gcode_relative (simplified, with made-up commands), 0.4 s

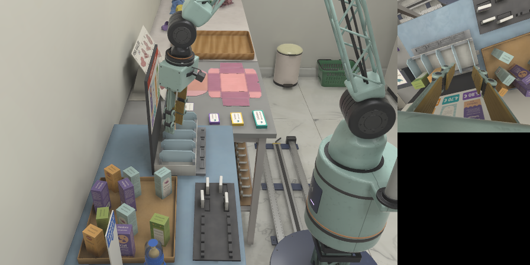R 650 -53 191, 10 -6 -99, 43 90 -1, 52. Camera 556 1067 914, 1 -83 -56, -100 -1 0

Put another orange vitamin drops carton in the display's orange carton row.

G91 G1 X4.1 Y109.3 Z-3.9 A0.5 B1.2 C-21.7 S52.2
